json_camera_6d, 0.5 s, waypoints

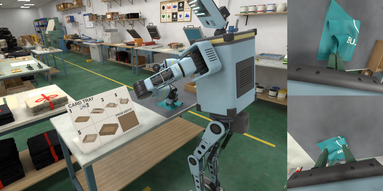R 158 -42 1533, 23 96 15, 74 -27 62, 45. L 236 71 1415, 20 55 81, 56 -74 37, 2. Base. Camera 1474, -5 -92 -40
{"right": {"position": [0.158, -0.042, 1.533], "rotation": [-0.633, 0.034, 0.773, 0.738, -0.274, 0.617], "gripper": 0.045}, "left": {"position": [0.236, 0.071, 1.415], "rotation": [-0.808, -0.378, 0.452, 0.556, -0.744, 0.372], "gripper": 0.002}, "base": [0.000, 0.000, 0.000]}

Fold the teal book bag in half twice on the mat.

{"right": {"position": [0.158, -0.013, 1.502], "rotation": [-0.326, -0.064, 0.943, 0.934, -0.179, 0.310], "gripper": 0.045}, "left": {"position": [0.239, 0.070, 1.415], "rotation": [-0.808, -0.418, 0.415, 0.574, -0.718, 0.393], "gripper": 0.000}, "base": [0.000, 0.000, 0.000]}
